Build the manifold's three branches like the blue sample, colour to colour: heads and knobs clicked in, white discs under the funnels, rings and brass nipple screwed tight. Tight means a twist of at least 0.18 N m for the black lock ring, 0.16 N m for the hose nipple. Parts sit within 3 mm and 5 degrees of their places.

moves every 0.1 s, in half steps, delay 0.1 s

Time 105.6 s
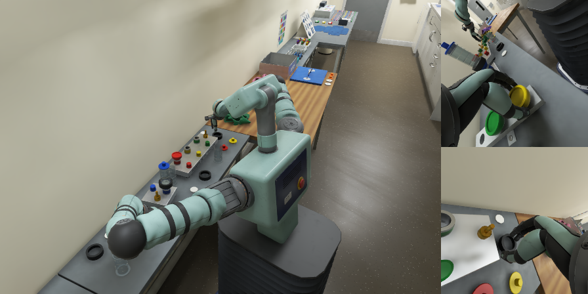C534 R496720625500600499482501598034t513516604i518563606m504563605e566641589 L438730456500600500459500409049t512491604i517429606m503430605e443651375

R484506546503518501500 Lt500501500i500504500m501500500
R488504527503510501500 Li500505500
R494502513 Li500502500m500499500
Lt501494500i500502500m500503500
Lt501488499i500505499m500505499
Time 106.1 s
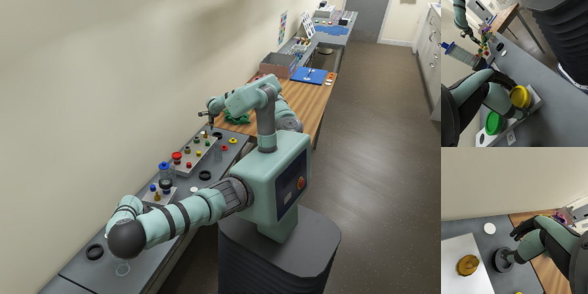C534 R492723636500600500496500600034t513516604i518563606m504563605e556645589 L438730456500600500459500409047t512492604i517433606m504432605e444650375

Lt501484499i500508499m500506499
hold
R502498499500502500500 Lt501485498i500509499m500506499
Rt500499500i500501500
Rt500494501i499508501m500493497
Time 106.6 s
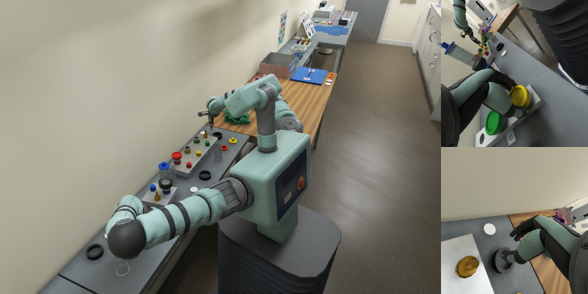C534 R492723636500600500496500600034t513516604i518563606m504563605e556645589 L438730456500600500459500409044t513490605i518433605m503433605e444650375

Rt500485502i497517501m500480483
Rt500478500i496522499m501475466
Rt500480498i496518497m502482467
Ri497510497m501494479
Rm500498491
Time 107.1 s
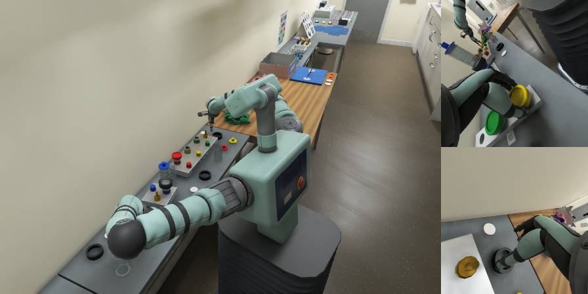C534 R492723636500600500496500600053t513496605i514585605m505537574e556645589 L438730456500600500459500409044t513490604i518433605m503433605e444650375

Rm500499495
Rm500500496
Rm500501497
hold
hold
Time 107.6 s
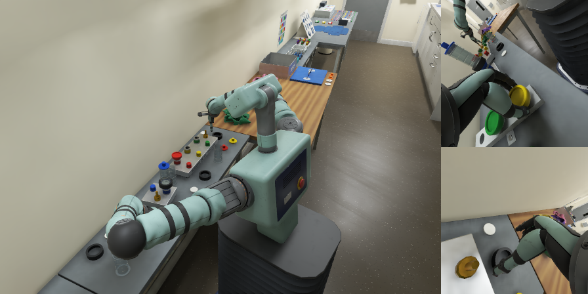C534 R492723636500600500496500600059t513490603i513587604m505537563e556645589 L438730456500600500459500409044t513490604i518433605m503433605e444650375

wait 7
Rt500508501i500495501 L502468499
Rt500512497i500490496 L504440505
Rt500515491i500488491 L520432527500498500500
Rt500512487i500491488 L535434551500494500500t499486498i499510499
Rt500508491i500494491 L546440571499494498500
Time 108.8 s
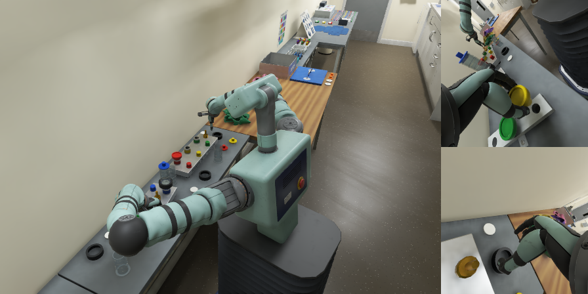C534 R492723636500600500496500600038t513504599i513574600m505537563e556645589 L440719460500600500460500408044t513490604i518434605m503433605e445647374

Rt500503499i500498500m500500499 L551446580501494497500
Rt500499499i500499498 L552450582502492499500e453520561
Rt500500499i500500499 L552450584502492499500e449520573
Rt500504498i501496498m500500499 L554448583502492499500e450518583
Rt500501498i500500497m500500501 L554448583500492500500t502485498e453512597
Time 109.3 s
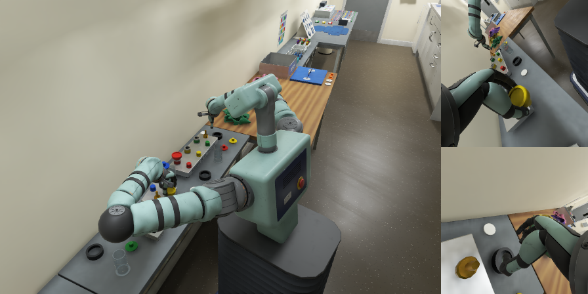C534 R492723636500600500496500600032t513509593i513570594m505537562e556645589 L453705483500600500466500406044t511490604i517434606m503433605e434652387

Rt500501500i500499500m500500501 L551452586500490500500e459502609
Rt500503499i500497499m500500499 L546458590501490497500
Rt500499500i499500500m501500500 L537468595502492499500
R501496497t500502500i500497499m500500499 L528480600502492499500
Rt500498499i500501499m500500501 L514496603502490499500
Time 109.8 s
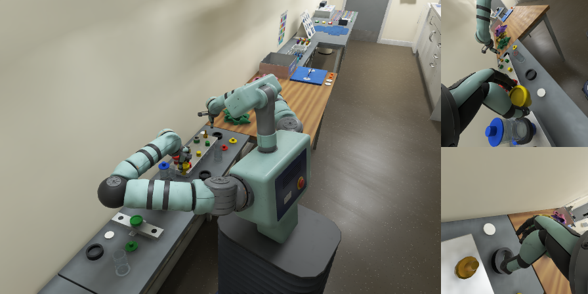C534 R492723637500600500496500600028t513511592i513568592m505537562e556645589 L465694508499600499473499404044t512490604i517434606m503434605e425652418

Ri500501499 L502508605502490499500
L496514605502492499500
L494518604502492499500
L491522603502492499500
L489522603502492499500
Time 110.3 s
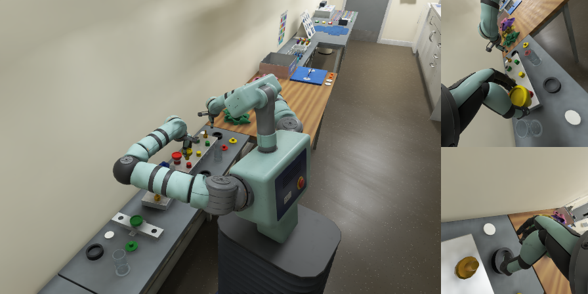C534 R492723637500600500496500600030t513510591i513568591m505537562e556645589 L465698538500600499480499402044t512490604i517434606m503434605e427655447

L489522603503490501500
L491522603504490501500
L491520603504492499500
L488520601502492499500
L488522593503492501500
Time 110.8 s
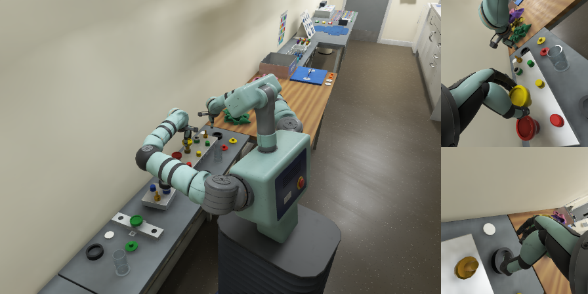C534 R492723637500600500496500600030t513510591i513568591m505537562e556645589 L463704567501600499487499401044t512490604i517434606m503434605e439661471

L491524579504492501500
L492524549
L493524522503496501500
L493516505
hold
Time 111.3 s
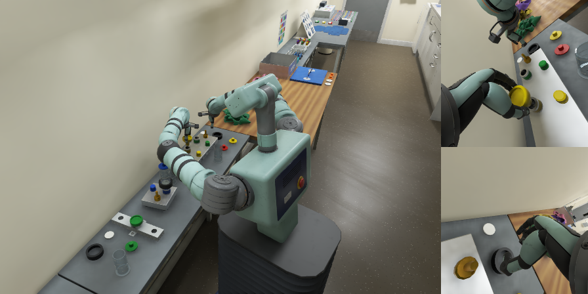C534 R492723637500600500496500600030t513510591i513568591m505537562e556645589 L462710583500600499492499400044t512490604i517434606m503434605e454666486

hold
hold
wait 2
L500496494
R501494496 L497496492
L497496492
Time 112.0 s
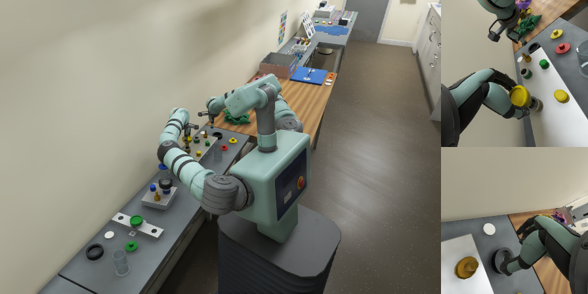C534 R492723637500600500496500600030t513510591i513568591m505537562e556645589 L461711583500600500492500400044t512490604i517434606m503434605e454666486

hold
hold
hold
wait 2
L503506497
L506516498
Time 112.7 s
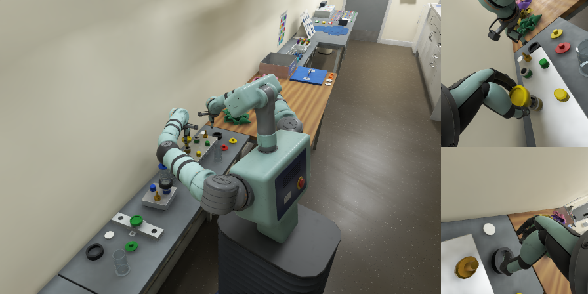C534 R492723637500600500496500600030t513510591i513568591m505537562e556645589 L461711582500600500492500400044t512490604i517434606m503434605e454666486

L505520496
L502516495
L501508496
L501500496
hold
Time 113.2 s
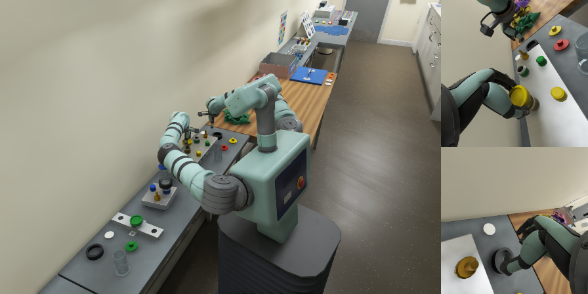C534 R492723637500600500496500600030t513510591i513568591m505537562e556645589 L461716583500600500492500400044t512490604i517434606m503433605e454669486

hold
L501500496t502471493i500519496m501511498
L501502496t505453481i500531489m501518495
L501508496t507445470i499539483m501522492
L502514495t508445469
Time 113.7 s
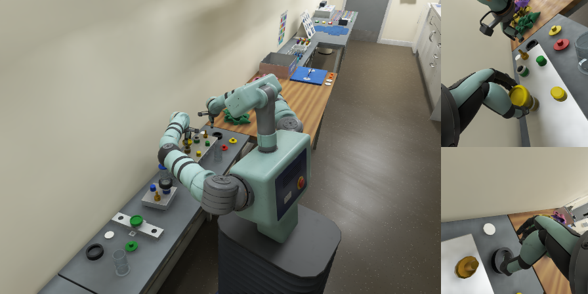C534 R492723636500600500496500600030t513510591i513568591m505537562e556645589 L461716583500600500492500400042t512489604i521435605m504434605e455669486

L502518495t509444468i496538483m499524492
L499522496t511445467i497539482
L499520496
L499524496
L497528497
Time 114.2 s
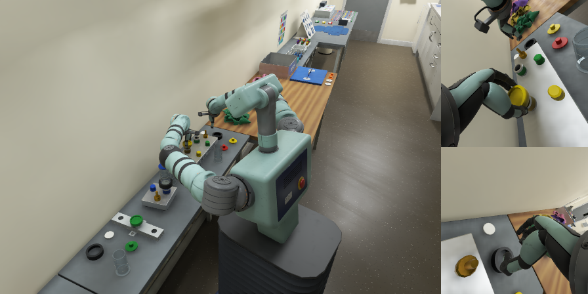C534 R492722636500600500496500600030t513510591i513568591m505537562e556645589 L462718583500600501492501400041t511488604i518435605m502434605e455671486

L497530497
L497530497
hold
hold
hold
L499512496t508446471i499537484m502522493
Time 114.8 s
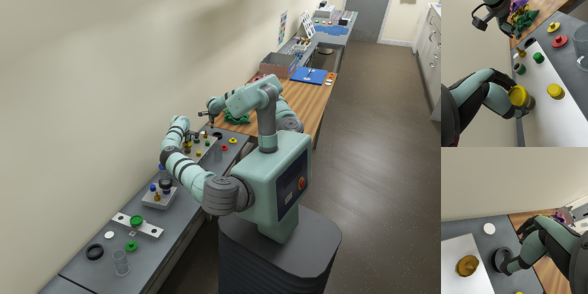C534 R492723636500600500496500600030t513510591i513568591m505537562e556645589 L462720583500600501492501400041t512488604i517435605m502434605e456672486

L499506496t507451477i499533488m502520494
L501502496t505456483i499529491m502517496
L502496495t504462488i498523494m501514497
L502492495t502469492i497518496m500512498
L502490495t502474494i498516497m500510498
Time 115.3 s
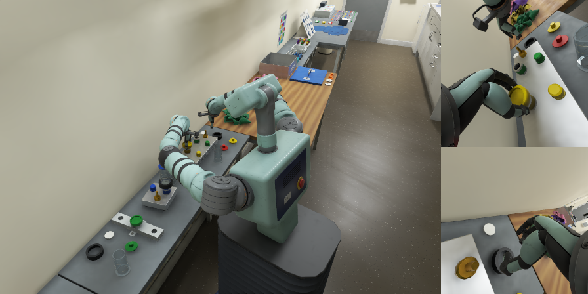C534 R492723637500600500496500600030t513510591i513568591m505537562e556645589 L461720583500600500492500400042t513489604i519435605m503434605e455671486

Lt502476495i499515497
Lt502477496i499514498m501509498
Lt502478496i499513498
Lt502479497i499512498m500508498
R501496496 Lt501484498i499509499m500506499
Lt500495500i500503500m500502500
L501494496t500501500i500499500m500499500
Lt500501500i500499500m500499500
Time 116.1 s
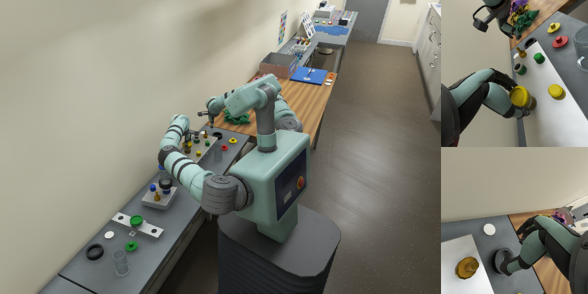C534 R492723637500600500496500600030t513510591i513568591m505537562e556645589 L461719583500600500492500400045t512491605i518434606m503434606e455671486

Lt500501500i500498500m500498500
Lt500502500i500498500m500498500
L501498496t500505499i500495499m500495499
Lt500506499i500493499m500493499
Lt500503500i500495500m500495500
R497498499 L502492495
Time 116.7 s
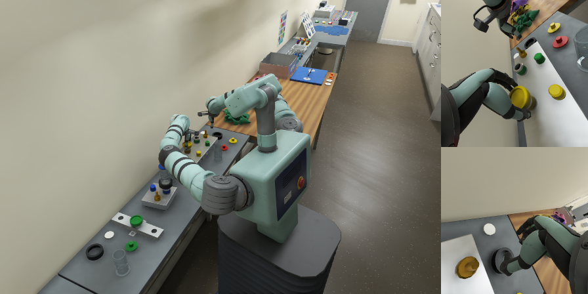C534 R492723636500600500496500600030t513510591i513568591m505537562e556645589 L461719583500600500492500400055t512496604i518428605m503428605e455671486

R482508510 L502468495t501499500
R466520524500498500500 L501438496500498500500e499464503
R456528532 L499414496500494500500e499448503
R454530533 L500398494500490500500t500499500e500442500
R466526524 L495394480500488500500e490442491
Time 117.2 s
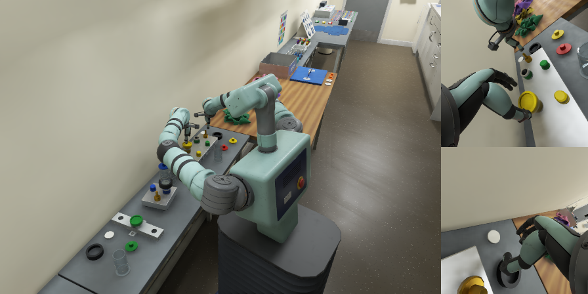C534 R485727642500600500496500600030t513510591i513568591m505537562e548651588 L461707583500600500495500400058t513496604i518426606m503425606e454664486

R481520513 L488400464500486500500e475446477
R494510502 L474424437500486500500e451456451
L464454413500486500500
L457476401500488500500
L454492397499488498500
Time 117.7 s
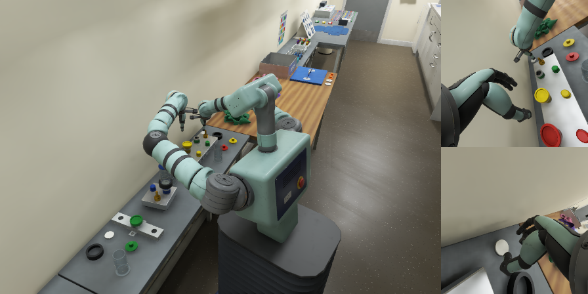C534 R480733646500600500496500600030t513510591i513568591m505537562e541659586 L456686571499600501507501400057t513495604i518426606m503425606e443649474

L455498399497488499500
R501496497 L455500399497488499500
L455500399497488499500
L455500399497490499500
L456500397497490499500
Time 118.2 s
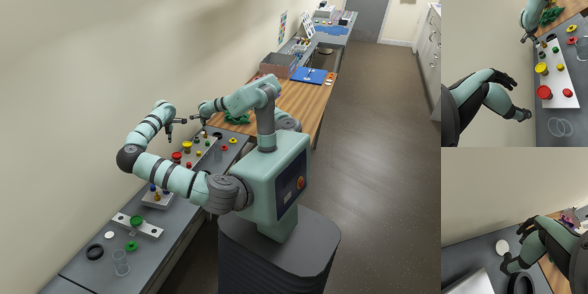C534 R480733646500600500496500600030t513510591i513568591m505537562e541659586 L444685544500600501519501402057t513495604i518426606m503425606e429647449

L456500397497488499500
L455498399499488498500
L455500399500490500500
L455506399498488501500
L455510401497488499500
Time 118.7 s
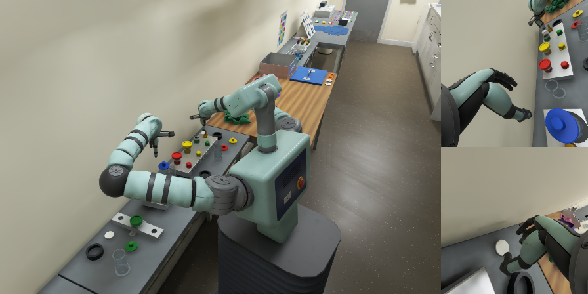C534 R480733646500600500496500600030t513510591i513568591m505537562e541659586 L432685516500600501529501404057t513495604i518426606m503425606e425646420

L456522403497488499500
L457536407498488501500
L462550414498488501500
L464560419498488501500
L465566423500488500500
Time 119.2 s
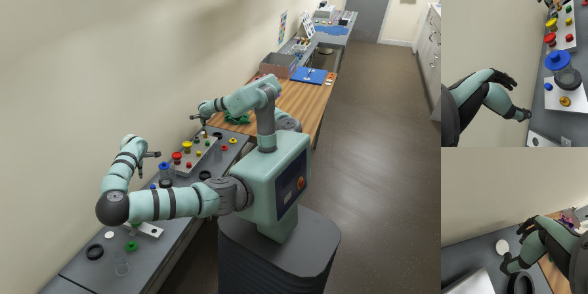C534 R480732645500600500496500600030t513510591i513568591m505537562e541659586 L420693491500600501540501408057t513495604i518426606m503425606e431647395

L469568428500490500500
L474560437498490501500
L480548450498492501500
L486534465500494500500
L492520477500496500500
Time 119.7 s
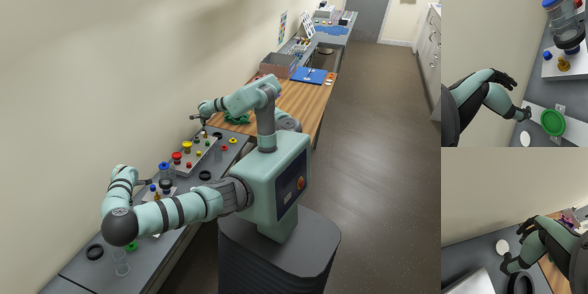C534 R480732645500600500496500600030t513510591i513568591m505537562e541659586 L412711473500600500549500413057t513495604i518426606m503425606e439648382

L499508490
L501500496
L502496499
hold
hold
